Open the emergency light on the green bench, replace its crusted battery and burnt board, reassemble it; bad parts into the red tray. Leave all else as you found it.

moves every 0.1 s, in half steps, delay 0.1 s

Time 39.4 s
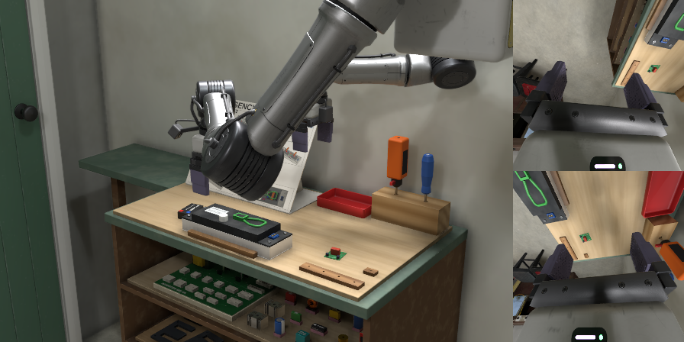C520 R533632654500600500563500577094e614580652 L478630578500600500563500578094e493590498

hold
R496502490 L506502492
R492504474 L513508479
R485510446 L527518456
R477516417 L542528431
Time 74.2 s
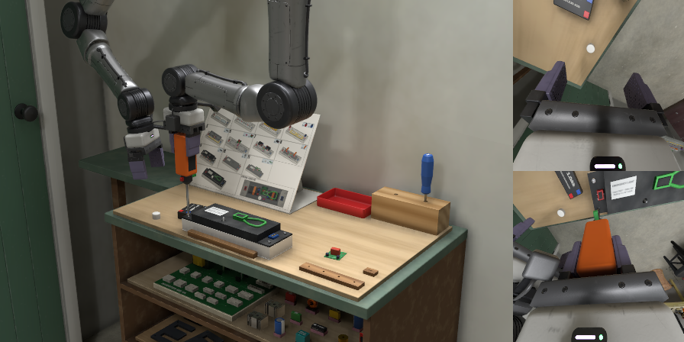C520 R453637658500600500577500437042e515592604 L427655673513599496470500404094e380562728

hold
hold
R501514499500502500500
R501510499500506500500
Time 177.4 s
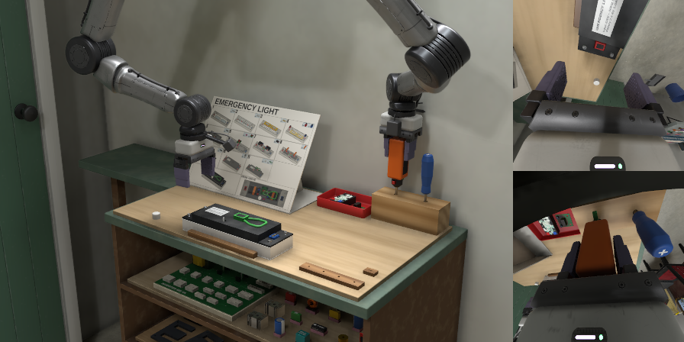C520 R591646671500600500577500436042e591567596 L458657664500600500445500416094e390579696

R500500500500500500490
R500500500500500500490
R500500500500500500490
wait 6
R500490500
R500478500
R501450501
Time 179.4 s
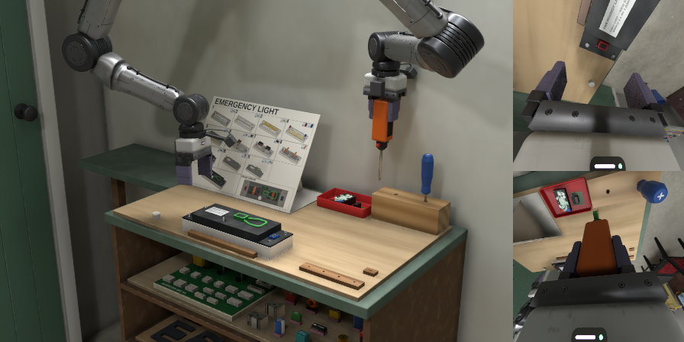C520 R576620671500600500577500436042e595562593 L458658668503599489462491408094e387577698

R361504501 L499504542465444495500
R363504500 L500504544466444493500
R361504498500498500500 L499506545466444493500
R360504500e427550536 L499504542465444495500
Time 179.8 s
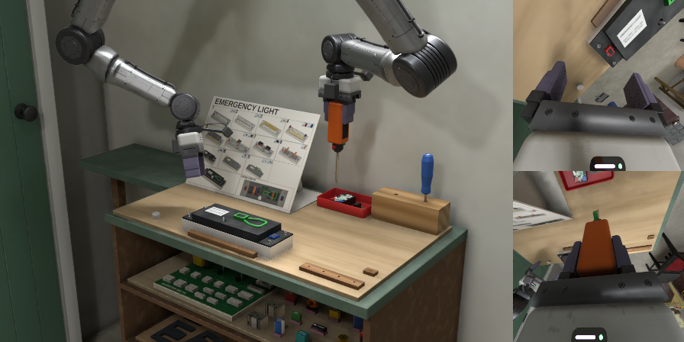C520 R544621671500600500577500436042e579577599 L457659678518592466505465407094e381571703

R361504501e421548539 L500504544465444495500
R361504501e412544538 L501502548466444496500
R363504500e407540535 L500502547466444496500
R361502498e401534535 L503502541468446495500
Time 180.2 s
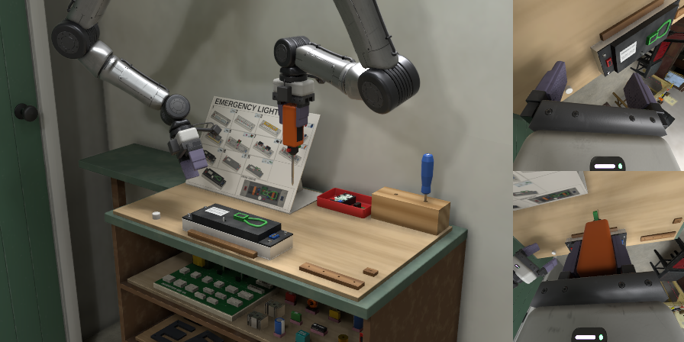C520 R518622670501600500577499437042e566584605 L457660686535583456534445424094e379568706

R363502500e398528535 L505504534470452495500
R360504500e396522535 L514502517479466495500
R366506500e396516532 L521500502487480498500
R378510499e406510525 L529500484494490500500
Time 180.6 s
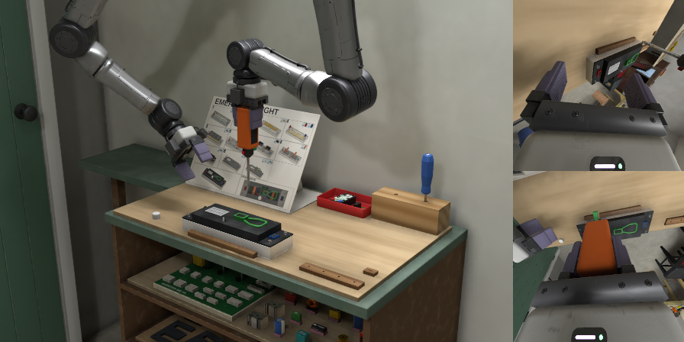C520 R489624670501600500577499437042e545590612 L458660693553572455553431451094e378568704

R398518500e422502519 L531500474
R428530499e446500512 L531500471
R456538500 L528500474
R479534501 L523500481
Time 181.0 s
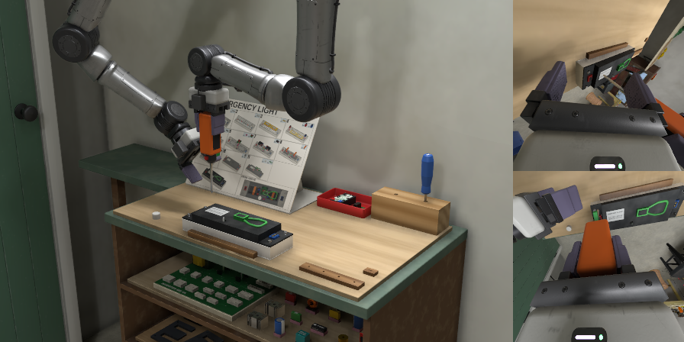C520 R467628670501600500577499437042e528591616 L464660689555571456555430456094e380571702

R489522500 L516500488
hold
R500502500
hold
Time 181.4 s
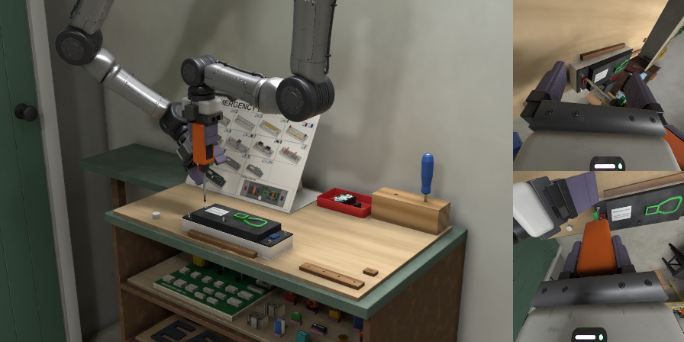C520 R464633669500600500577500437042e525591616 L468660686555571456555430455094e382572701

hold
L496500493
L491500487
L486500483
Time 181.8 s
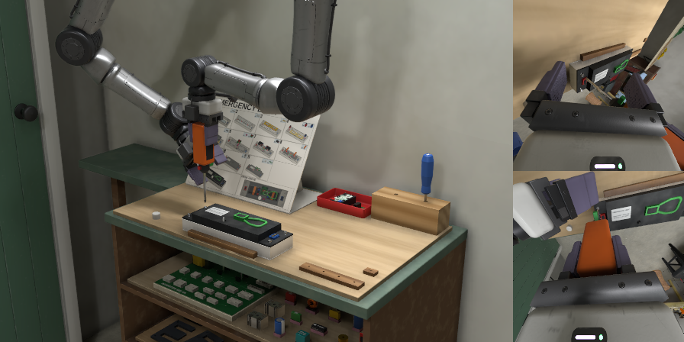C520 R464633670500600500577500437042e525591616 L467660686555571456555430455094e382572701

L485500484
L488500487
L492500491
hold
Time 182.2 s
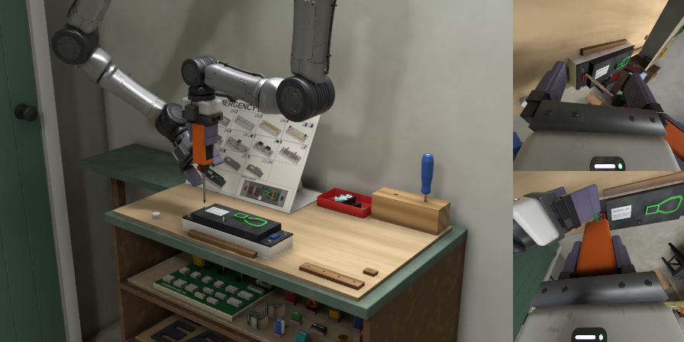C520 R464633669500600499577500437042e525591616 L465660683555571456555430456094e380571700

L498500507
L494500525
L483500543501502499500
L458498545508512500500
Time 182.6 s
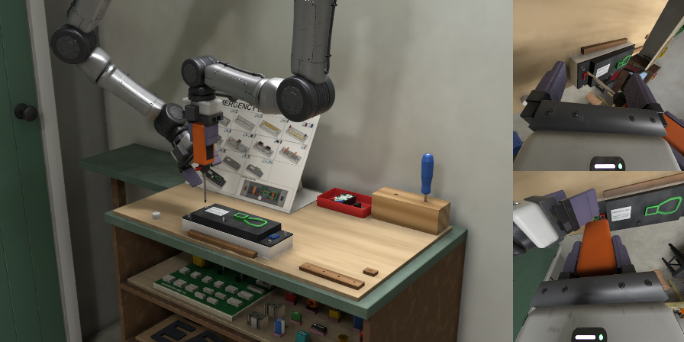C520 R464633669500600500577500437042e525591616 L464660684555571455555429456094e379571700

L435496530520526503500
L424492498535546505500
L426490468547560506500
L429488451552568506500
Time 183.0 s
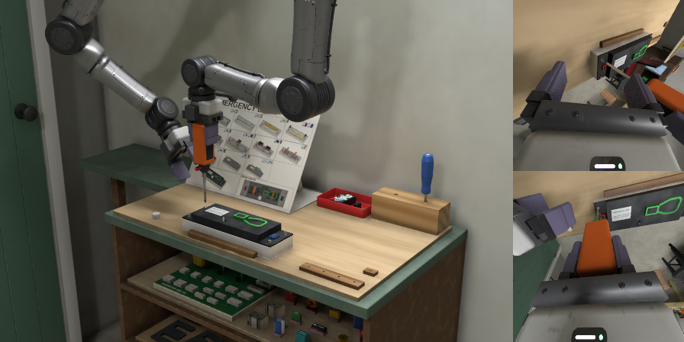C520 R464633670500600500577500437042e525591616 L452659690545578457547438437094e374565705

L431488453555570506500
L431488455555572506500
L431488458555572506500
L439488461551564504500
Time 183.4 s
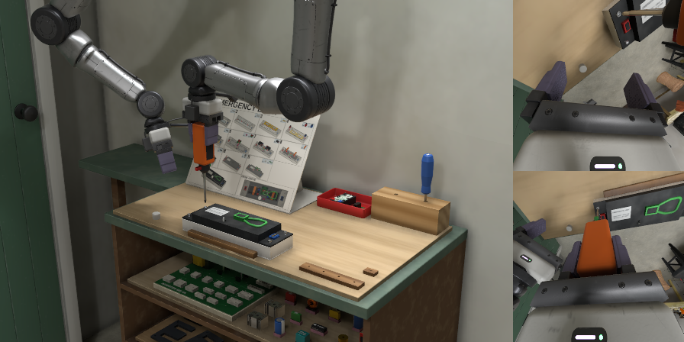C520 R464633669500600500577500437042e525591616 L437657680523594473507471405094e367559702

L453488470542550504500
L472492485525530504500
L490498495510512502500
hold
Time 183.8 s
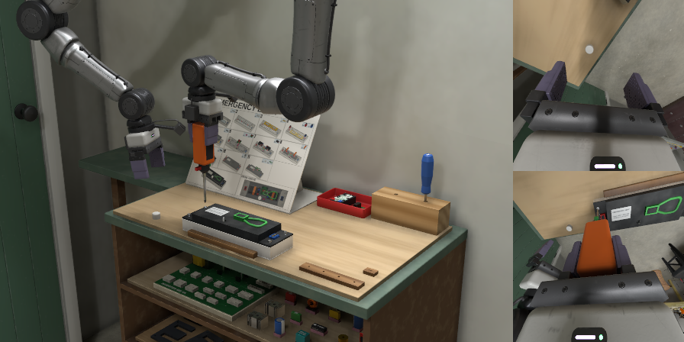C520 R464633669500600500577500437042e525591616 L427654673513599495472499404094e361556695

hold
hold
hold
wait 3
R499502501
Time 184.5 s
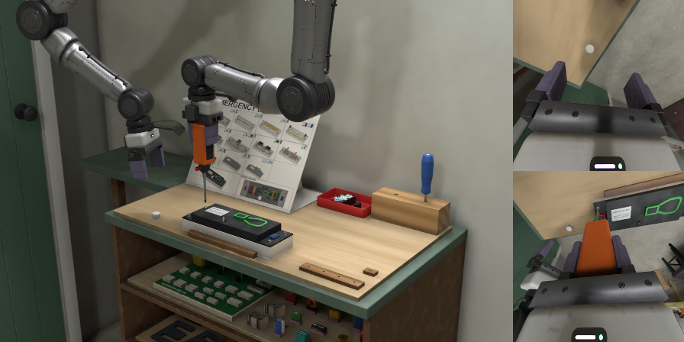C520 R464633669500600500577500437042e525591616 L427654673513599496471500404094e361556695

R497506500
R499512499
R499514499
R500514500
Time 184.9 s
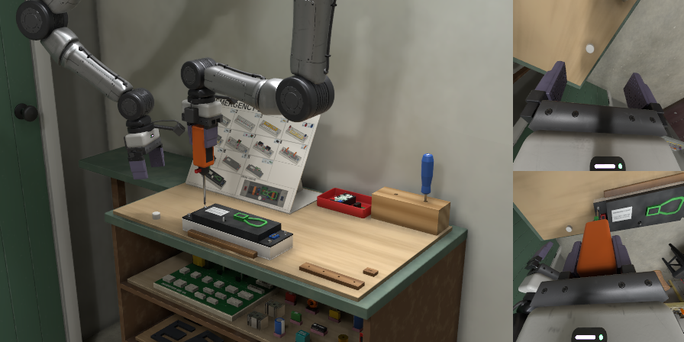C520 R464635669500600500577500437042e525591616 L427654673513599496471500404094e361556695

R500514500
R500512500
R500516500
hold
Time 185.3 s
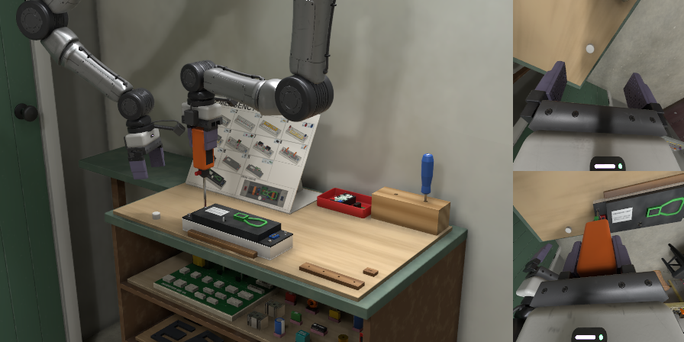C520 R464637670501600499578499437042e524591616 L427654673513599496471500404094e361556695

R501516499
R503516497501500501500
hold
hold
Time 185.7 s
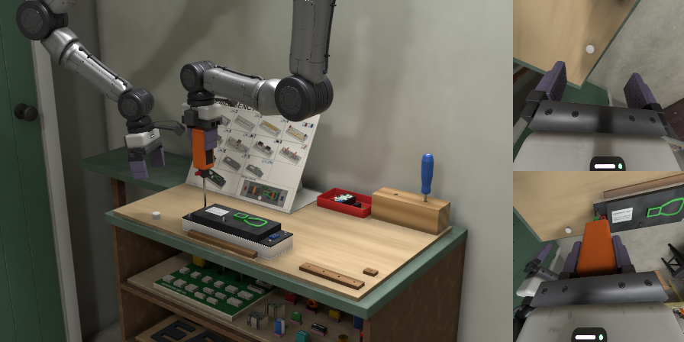C520 R464637670501600499578499437042e524591616 L427655673513599496471500404094e361557695

hold
hold
hold
hold
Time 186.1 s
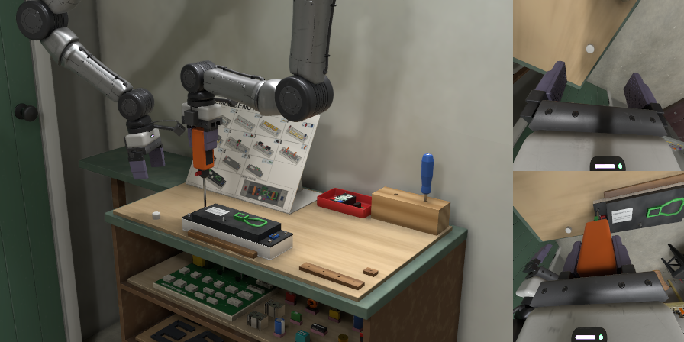C520 R464637670501600499578499437042e525591616 L427655673513599496471500404094e361557695

hold
hold
hold
hold
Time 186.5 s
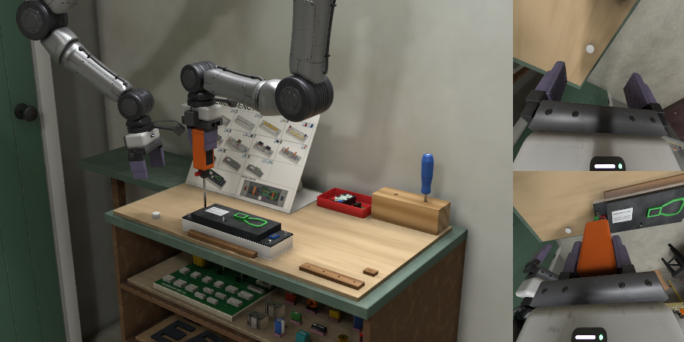C520 R464637670501600499578499437042e525591616 L427654673513599496471500404094e361556695

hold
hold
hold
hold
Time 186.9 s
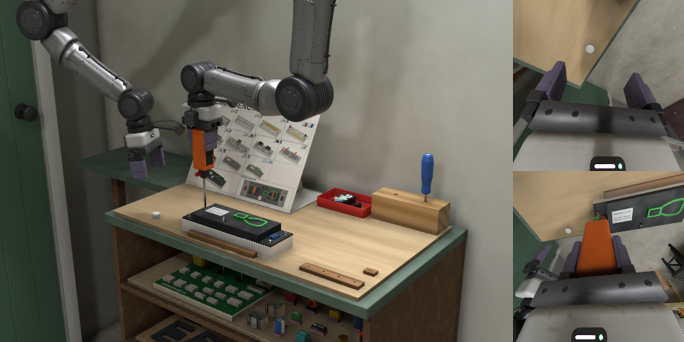C520 R464637670501600499578499437042e525591616 L427654673513599496471500404094e361556695

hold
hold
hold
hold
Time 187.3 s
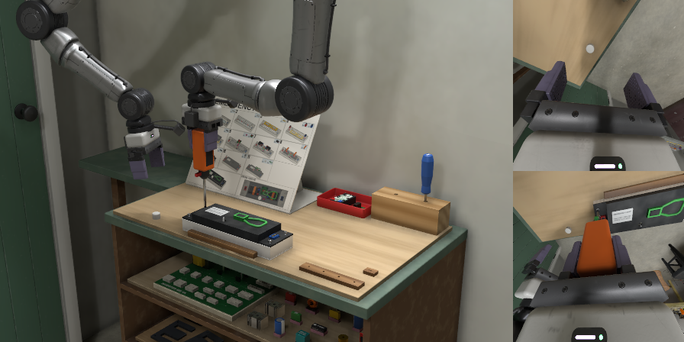C520 R464638670501600499578499437042e525591616 L427654673513599496471500404094e361556695

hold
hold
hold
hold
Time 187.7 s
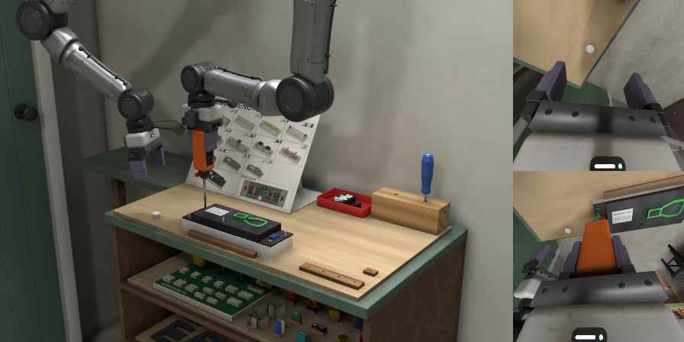C520 R464638669501600500578499438042e525591616 L427654673513599496471500404094e361556695

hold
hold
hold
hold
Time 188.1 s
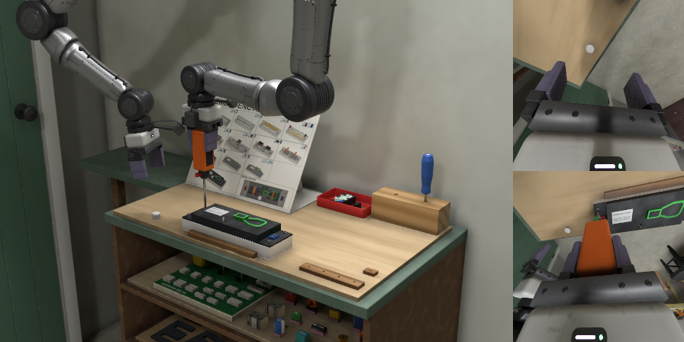C520 R464638669501600500579499438042e525591616 L427654673513599496471500404094e361556695

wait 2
R501508499500502500500
R500504500500500500500
R500498500500496500500
R500492497500494500500
R493482490
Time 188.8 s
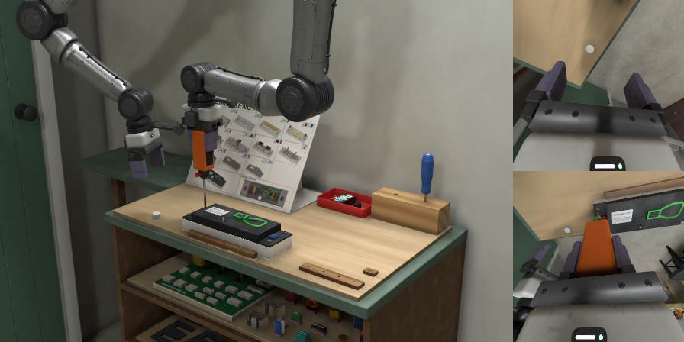C520 R464638669501600500580499440042e525591616 L427654673513599496471500404094e361557695

R484474480
R467480462500504500500
R456490448500508500500e477500470
R459496448
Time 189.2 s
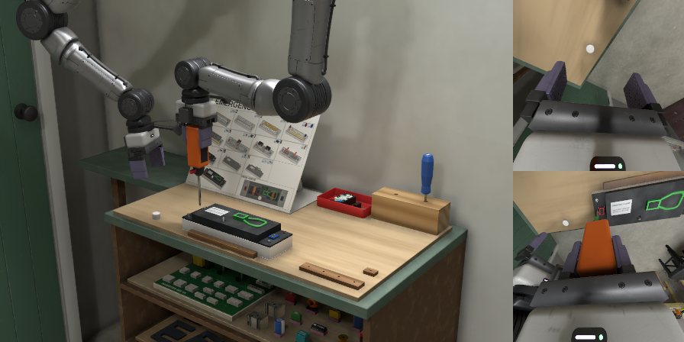C520 R459634664501600500579499439042e523591614 L427654673513599496471500404094e361556695

R474500467499504501500
R489500486
R496500496
hold
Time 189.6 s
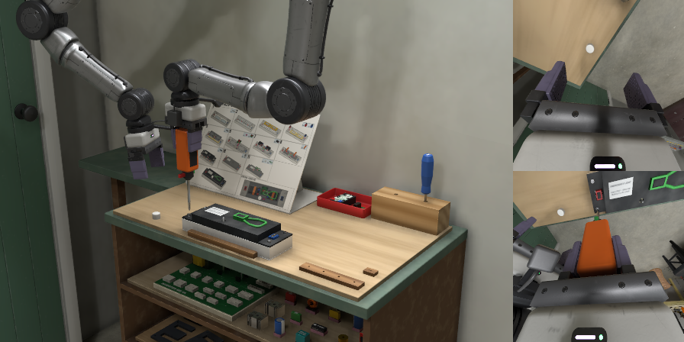C520 R454634657500600499578499437042e520591609 L427654673513599496471500404094e361556695

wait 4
R500502500
R499506501
R499510501
R499510501
